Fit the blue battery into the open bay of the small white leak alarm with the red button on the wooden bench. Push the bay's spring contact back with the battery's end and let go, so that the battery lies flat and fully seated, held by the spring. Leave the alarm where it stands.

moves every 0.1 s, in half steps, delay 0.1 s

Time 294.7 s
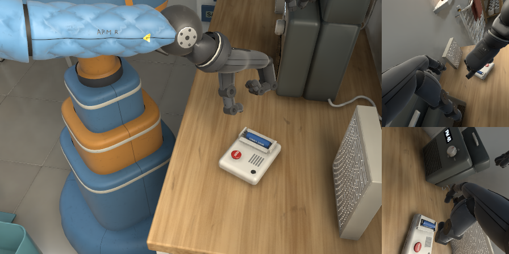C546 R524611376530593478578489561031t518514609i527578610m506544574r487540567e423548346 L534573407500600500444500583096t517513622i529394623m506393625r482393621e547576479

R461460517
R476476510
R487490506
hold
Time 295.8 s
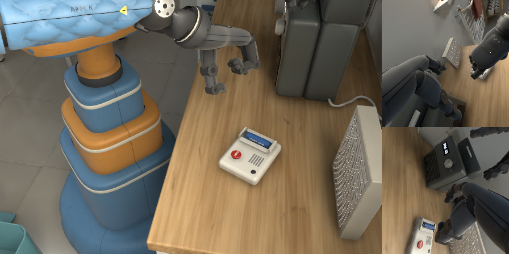C546 R517604379530593478578489561031t518514609i527578610m506544574r487540567e417546342 L534573407500600500444500583096t517513622i529394623m506393625r482393621e547576479

hold
hold
hold
hold
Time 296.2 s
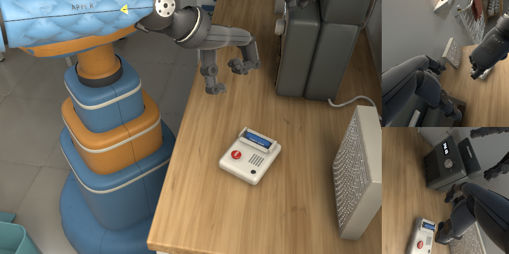C546 R517604379530593478578489561031t518514609i527578610m506544574r487540567e417544342 L534573407500600500444500583096t517513622i529394623m506393625r482393621e547576479

hold
hold
hold
hold
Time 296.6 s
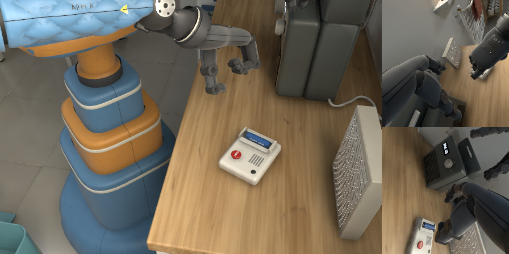C546 R517604379530593478578489561031t518514609i527578610m506544574r487540567e417544342 L534573407500600500444500583096t517513622i529394623m506393625r482393621e547576479

done
